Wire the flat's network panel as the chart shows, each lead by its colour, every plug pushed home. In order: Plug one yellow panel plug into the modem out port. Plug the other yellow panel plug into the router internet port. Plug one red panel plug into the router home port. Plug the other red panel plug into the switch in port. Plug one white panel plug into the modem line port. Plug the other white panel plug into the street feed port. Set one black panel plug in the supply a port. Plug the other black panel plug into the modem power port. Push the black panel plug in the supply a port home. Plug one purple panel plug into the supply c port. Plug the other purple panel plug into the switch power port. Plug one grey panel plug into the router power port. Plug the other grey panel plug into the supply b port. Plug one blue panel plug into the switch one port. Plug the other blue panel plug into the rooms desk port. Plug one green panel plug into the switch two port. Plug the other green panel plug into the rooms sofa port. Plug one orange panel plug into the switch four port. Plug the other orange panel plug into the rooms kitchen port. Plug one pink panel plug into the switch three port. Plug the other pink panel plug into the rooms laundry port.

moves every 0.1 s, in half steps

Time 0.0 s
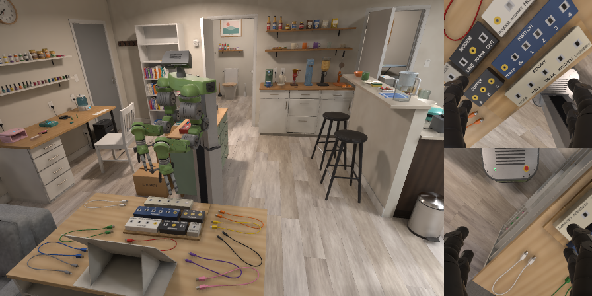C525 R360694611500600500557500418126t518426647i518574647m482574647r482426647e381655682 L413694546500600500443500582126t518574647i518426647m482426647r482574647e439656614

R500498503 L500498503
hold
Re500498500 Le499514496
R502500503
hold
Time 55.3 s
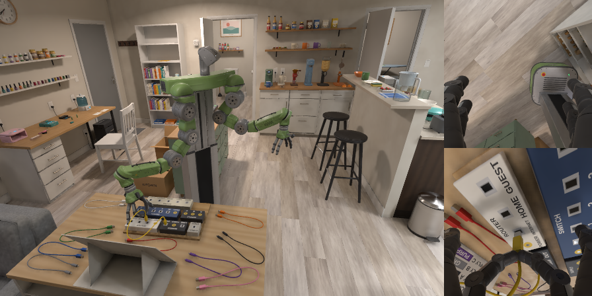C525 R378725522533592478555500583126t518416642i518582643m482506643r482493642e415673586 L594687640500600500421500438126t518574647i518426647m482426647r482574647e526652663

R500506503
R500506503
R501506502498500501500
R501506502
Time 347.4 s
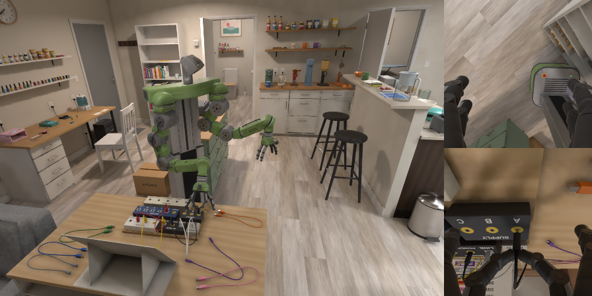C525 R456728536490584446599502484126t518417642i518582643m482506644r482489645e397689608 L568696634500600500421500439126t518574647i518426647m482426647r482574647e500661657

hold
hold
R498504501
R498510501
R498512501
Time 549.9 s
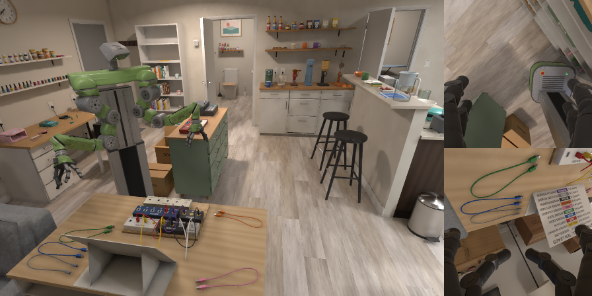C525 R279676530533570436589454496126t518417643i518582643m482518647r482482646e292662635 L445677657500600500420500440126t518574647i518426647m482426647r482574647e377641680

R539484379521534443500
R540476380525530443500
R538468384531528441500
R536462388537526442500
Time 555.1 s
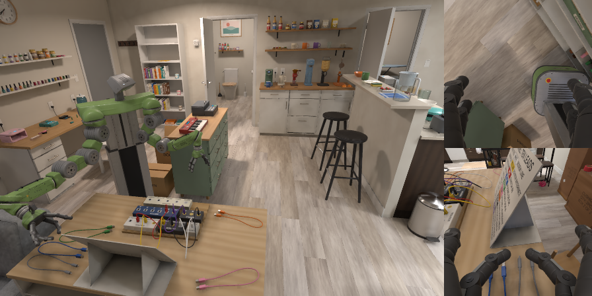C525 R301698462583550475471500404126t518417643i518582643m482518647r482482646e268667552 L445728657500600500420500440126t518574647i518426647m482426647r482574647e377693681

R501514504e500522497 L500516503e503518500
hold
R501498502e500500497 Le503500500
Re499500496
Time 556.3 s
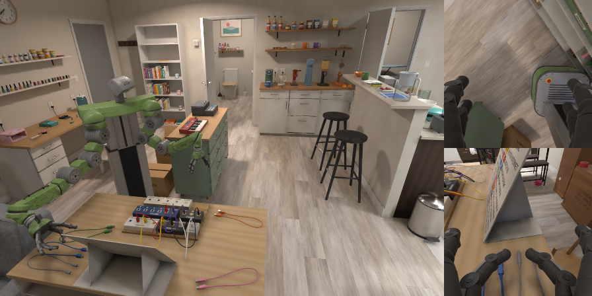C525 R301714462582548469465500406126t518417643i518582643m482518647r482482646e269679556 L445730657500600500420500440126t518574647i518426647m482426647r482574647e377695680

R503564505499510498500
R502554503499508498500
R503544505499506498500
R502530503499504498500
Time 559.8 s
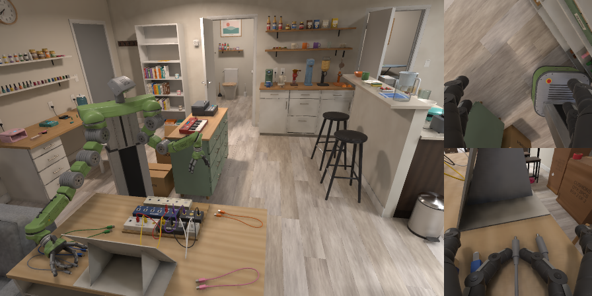C525 R309741458580547463459499409126t518417643i518582643m482508647r482484648e272684553 L445730657500600500420500440126t518574647i518426647m482426647r482574647e377695680

Rm500483490r500514494
Rr500518492
Rm500485490r500521490
Rr500524488
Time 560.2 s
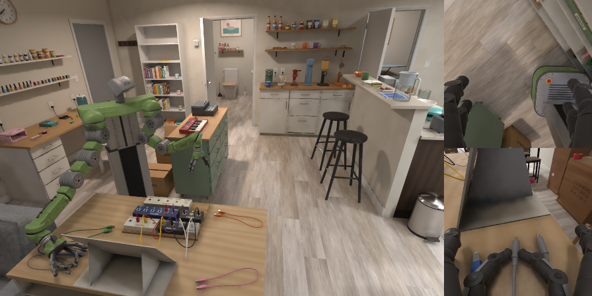C525 R309742458580547463459499409126t518417643i518582643m482507646r482485648e272684552 L445730657500600500420500440126t518574647i518426647m482426647r482574647e377695680

hold
hold
R500480503
R498460504
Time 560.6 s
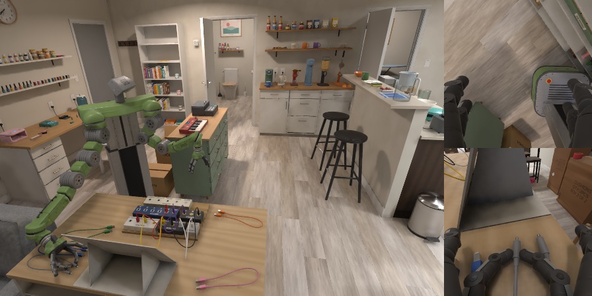C525 R310741459580547463459500409126t518417643i518582643m482508645r482486646e273685553 L445730657500600500420500440126t518574647i518426647m482426647r482574647e377695680

R499434506496500501500
R500414510492500503500
R502394516486500505500
R501380519483500504500
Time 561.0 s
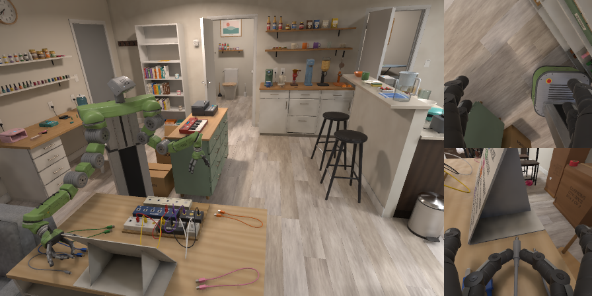C525 R309725460579547460458494409126t518417643i518582643m482508645r482486646e274688560 L445730657500600500420500440126t518574647i518426647m482426647r482574647e377695680

R501372519485500503500
R498370518488500504500
R498370518488500504500
R498372521490502503500
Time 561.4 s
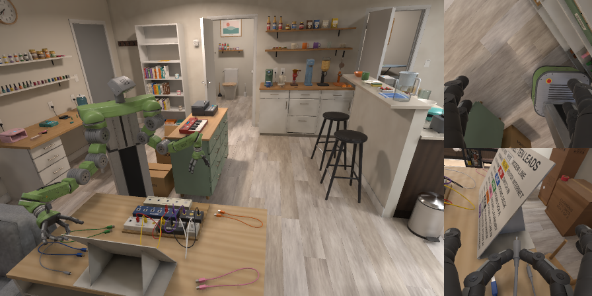C525 R309699463577545455458484411126t518417643i518582643m482508645r482486646e275686566 L445730657500600500420500440126t518574647i518426647m482426647r482574647e377695680

R496372522492504503500
R494372522494504502500
R494372522497504502500
R494372522500506503500
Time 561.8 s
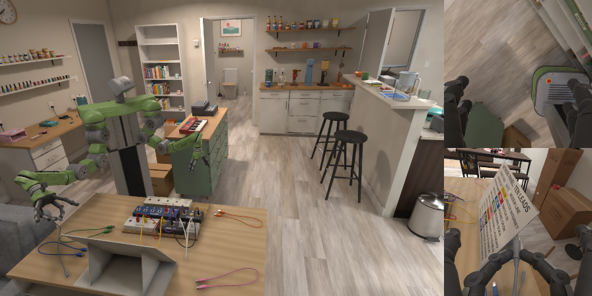C525 R308673467575545451455480413126t518417643i518582643m482508645r482486646e274678566 L445730657500600500420500440126t518574647i518426647m482426647r482574647e377695680

R492372520503508500500
R491372519506510501500
R488374518510512500500
R490372517513514501500
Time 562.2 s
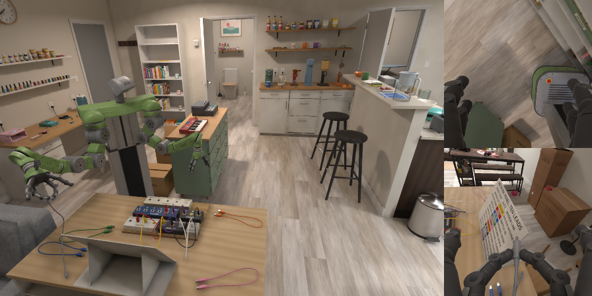C525 R306647470571547447449483416126t518417643i518582643m482508645r482486646e274663564 L445730657500600500420500440126t518574647i518426647m482426647r482574647e377695680

R489372515514516500500
R489370513517516500500
R490370510520516500500
R493372507520516500500
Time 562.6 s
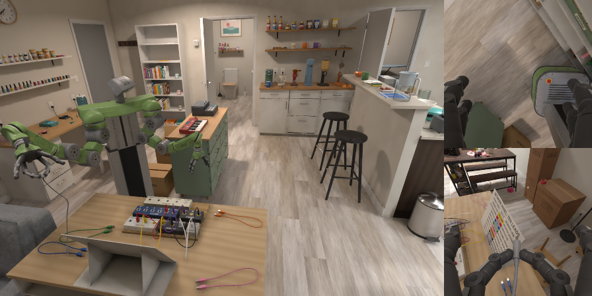C525 R303622472565554447440493420126t518417643i518582643m482508645r482486646e273640561 L445730657500600500420500440126t518574647i518426647m482426647r482574647e377695680

R495378506514514500500
R496388505509510499500
R496408505
R499424506500502500500
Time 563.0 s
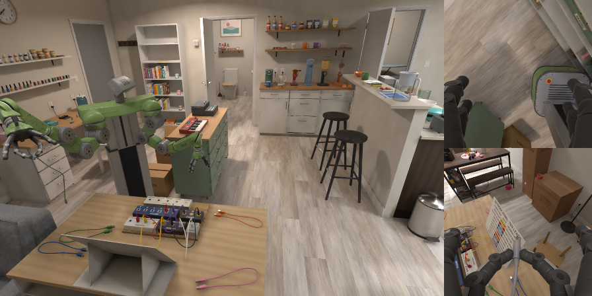C525 R302600473562559447435500424126t518417643i518582643m482508645r482486646e274616561 L445730657500600500420500440126t518574647i518426647m482426647r482574647e377695680

R499444506
R501460504
R500478503
hold
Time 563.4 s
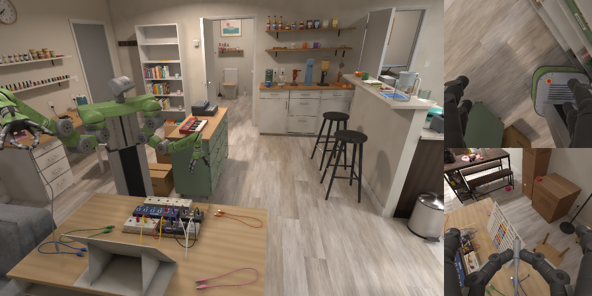C525 R302592473561559447435500424126t518417643i518582643m482508645r482486646e274607562 L445730657500600500420500440126t518574647i518426647m482426647r482574647e377695680

hold
hold
hold
hold
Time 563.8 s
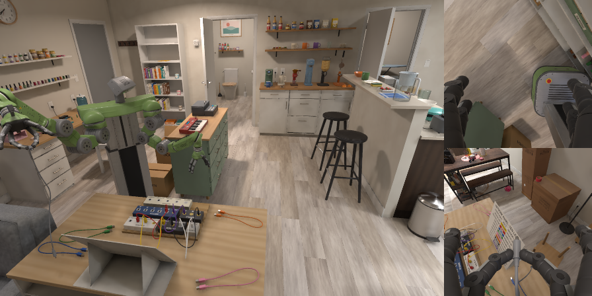C525 R302592473561558447435500424126t518417643i518582643m482508645r482487646e274607562 L445730657500600500420500440126t518574647i518426647m482426647r482574647e377695680

hold
hold
R497498507497500500500
R486504522487502499500
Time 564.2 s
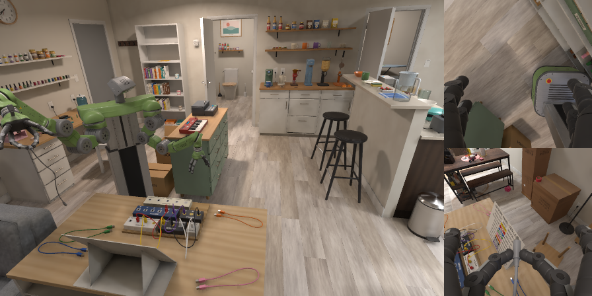C525 R302591473561558446435500424126t518417643i518582643m482508645r482486646e274608562 L445730657500600500420500440126t518574647i518426647m482426647r482574647e377695680

R475510540475502496500
R467514550467502494500
R464514550463500492500
R466514549461500494500
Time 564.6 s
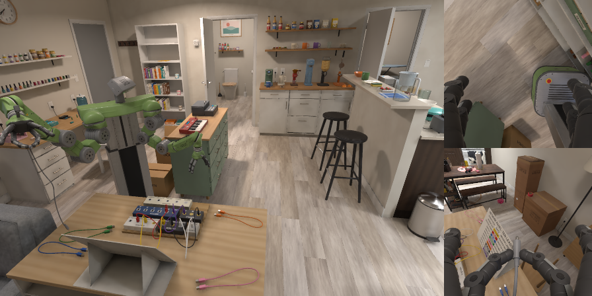C525 R296594481562543434433486427126t518417643i518582643m482508645r482486646e270628567 L445730657500600500420500440126t518574647i518426647m482426647r482574647e377695680

R467514546461498491500
R466516549465496488500
R463518551470494485500
R461518555482492481500
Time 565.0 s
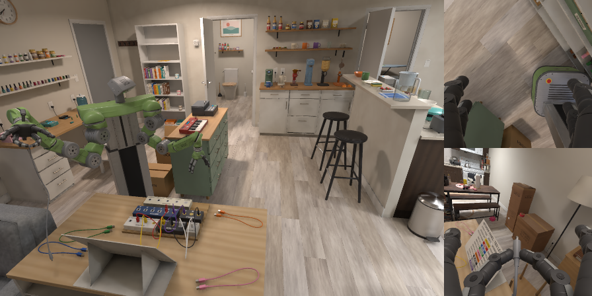C525 R289597490565520427432474432126t518417643i518582643m482508645r482486646e264648575 L445730657500600500420500440126t518574647i518426647m482426647r482574647e377695680

R464518556496490478500
R468518555513490476500
R471518553523490476500
R472518550525492480500
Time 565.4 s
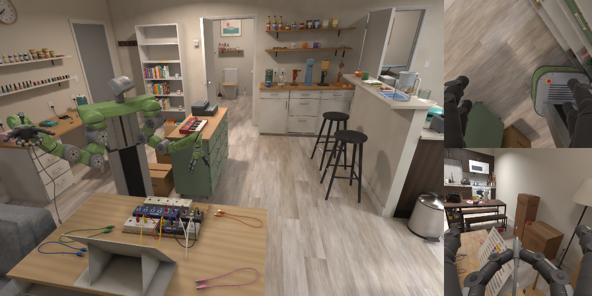C525 R282600500572512432433488427126t518417643i518582643m482508645r482486646e260654582 L445730657500600500420500440126t518574647i518426647m482426647r482574647e377695680

R474516546521494485500
R483510532511496492500
hold
hold
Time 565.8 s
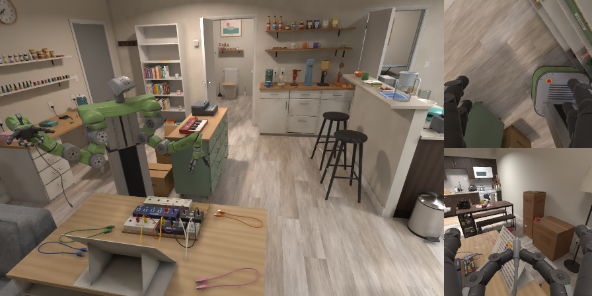C525 R278603507575513435434499425126t518417643i518582643m482508645r482486646e258656585 L445730657500600500420500440126t518574647i518426647m482426647r482574647e377695680

hold
hold
hold
hold
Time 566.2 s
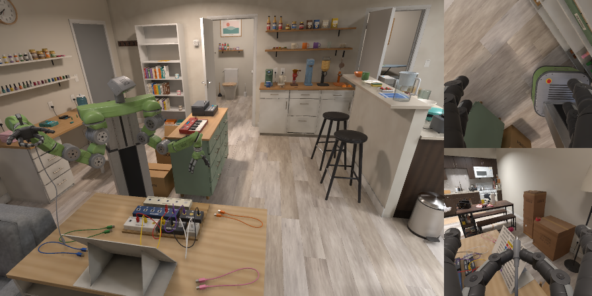C525 R278603506575514435434499424126t518417643i518582643m482508645r482487646e258655585 L445730657500600500420500440126t518574647i518426647m482426647r482574647e377695680

hold
hold
hold
R502516503498498501500e495520493 Le500498500
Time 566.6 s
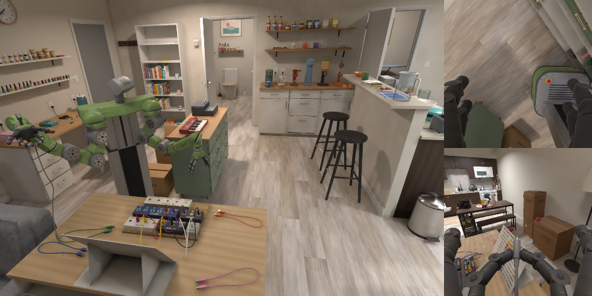C525 R278603506575514435434499424126t518417643i518582643m482508645r482487646e258655585 L445730657500600500420500440126t518574647i518426647m482426647r482574647e377695680

R505534504497494502500
R511546505490484510500
R519548506481472521500
R533556508472464530500 L500500503
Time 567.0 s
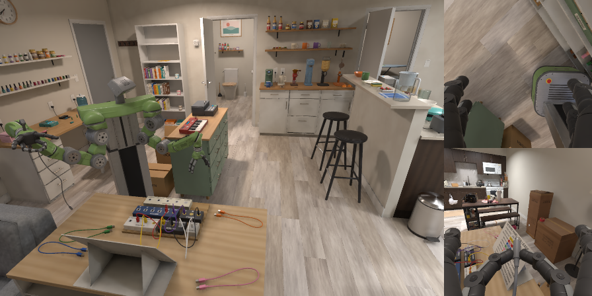C525 R281611507580515442443489418126t518417643i518582643m482508645r482487646e258661584 L445730657500600500420500440126t518574647i518426647m482426647r482574647e377695680

R547560511466458534500
R560562511462458537500
R571560513461458538500
R582562518459462539500
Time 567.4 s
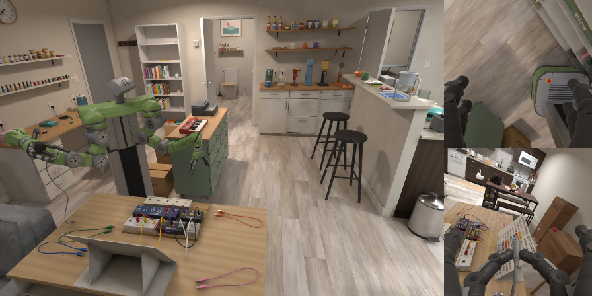C525 R293625509589524462475456414126t518417643i518582643m482508645r482486646e262665580 L445730657500600500420500440126t518574647i518426647m482426647r482574647e377695680

R590562519457464540500
R600564519459468542500
R607564519459470542500
R610564520461474542500
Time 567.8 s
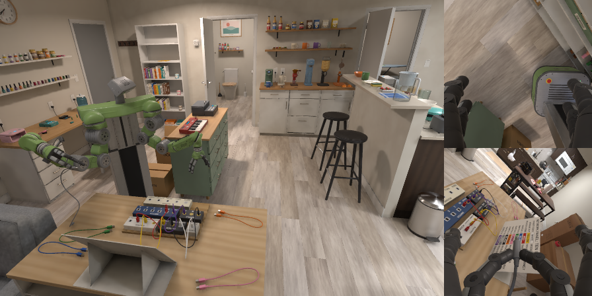C525 R313639513588540473510430430126t518417643i518582643m482508645r482486646e272672578 L445730657500600500420500440126t518574647i518426647m482426647r482574647e377695680

R610564520461478542500
R609564518464482543500
R609566518466486542500
R608568516469490542500
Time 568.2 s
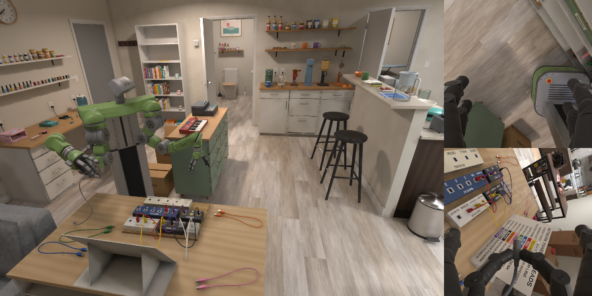C525 R335653516577557471541422453126t518417643i518582643m482508645r482486646e287679580 L445730657500600500420500440126t518574647i518426647m482426647r482574647e377695680

R608570516470490544500
R608572516474492546500
R606574515475494547500
R604576514476496549500
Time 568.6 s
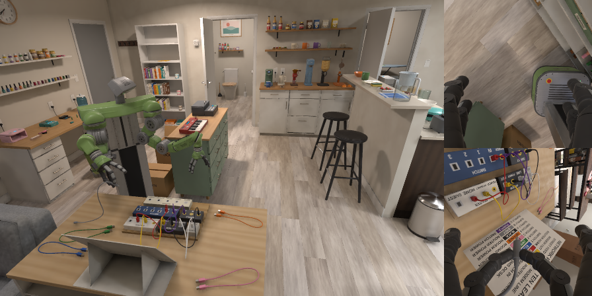C525 R357669519558573463567432471126t518417643i518582643m482508645r482486646e304686583 L445730657500600500420500440126t518574647i518426647m482426647r482574647e377695680

R603578513477498551500
R600582512482500554500
R596586510485500558500
R590590509488498563500
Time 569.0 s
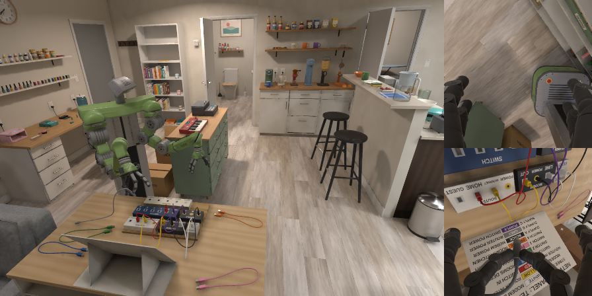C525 R377686521528584453589459480126t518417643i518582643m482508645r482486646e323691587 L445730657500600500420500440126t518574647i518426647m482426647r482574647e377695680

R585592508491498566500
R573592506494496563500
R561590506495496555500
R541594503497498534500
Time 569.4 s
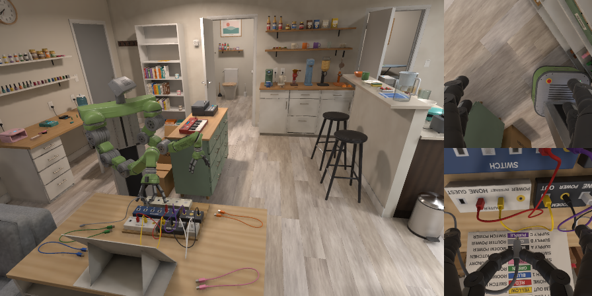C525 R392705522491585449599501484126t518417643i518582643m482508645r482486646e340689591 L445730657500600500420500440126t518574647i518426647m482426647r482574647e377695681

R523596501
R506588498
R499572498
R497554500
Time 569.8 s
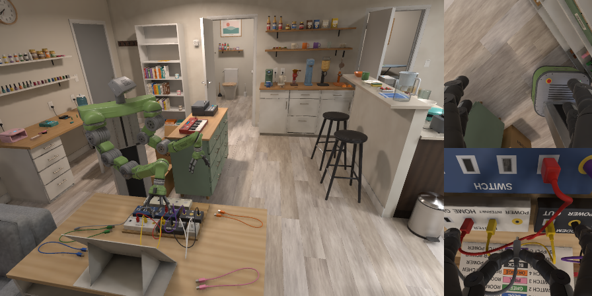C525 R395723523486584448598507484126t518417643i518582643m482508645r482486646e341694593 L445730657500600500420500440126t518574647i518426647m482426647r482574647e377695681

R497538500
R497518500
R497506500
hold
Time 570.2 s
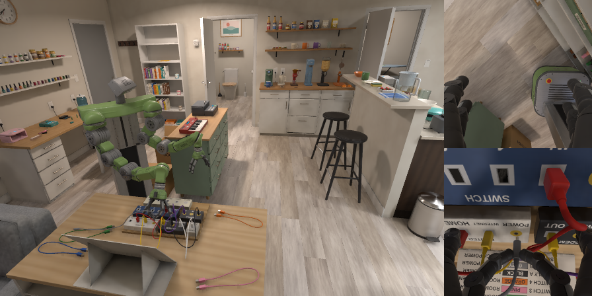C525 R395728522486584448599506484126t518417643i518582643m482508645r482486646e340696593 L445730657500600500420500440126t518574647i518426647m482426647r482574647e377695681

hold
hold
hold
R497498500
R496498498
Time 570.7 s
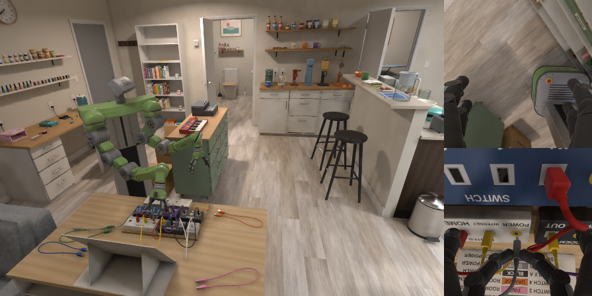C525 R395728522486584448599506484126t518417643i518582643m482508645r482486646e340696593 L445730657500600500420500440126t518574647i518426647m482426647r482574647e377695681

hold
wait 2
R496500501502500499500
R493502500504500495500
R493504500
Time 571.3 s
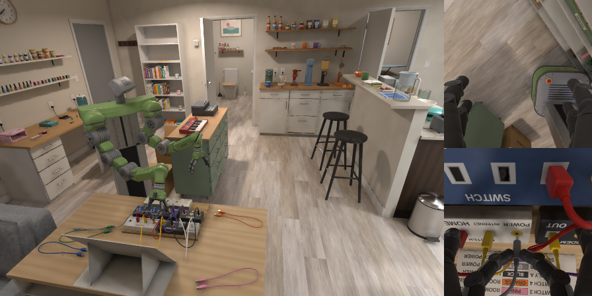C525 R395729522488585449599505484126t518417643i518582643m482508645r482486646e339696593 L445730657500600500420500440126t518574647i518426647m482426647r482574647e377695681

R494506499
R497508500
R498508501
hold
